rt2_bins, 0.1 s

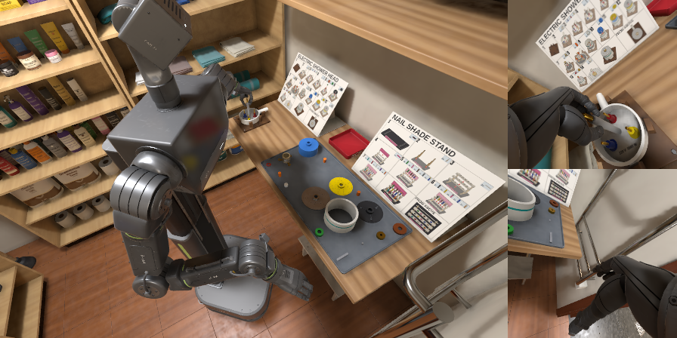R 379 -199 139, 0 0 -100, 100 0 0, 81, tips 13 -10 103, 18 89 104, 3 90 105, -11 90 102, -24 88 86. L -28 681 125, -1 -2 -100, -68 -73 2, 15, tips 13 -26 104, 21 -53 105, 4 -53 105, -8 -34 50, -18 -34 45. Base. Camera 415 -419 925, -26 60 -75, 96 27 -11

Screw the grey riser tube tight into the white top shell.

0 128 128 128 128 128 128 0 128 128 128 128 128 128 128 128 128 128 128 128 128 128 128 127 128 128 128 128 168 205 128 128 128 128 128 128 128 128 128 128 128 128 128 128 128 128 128 128
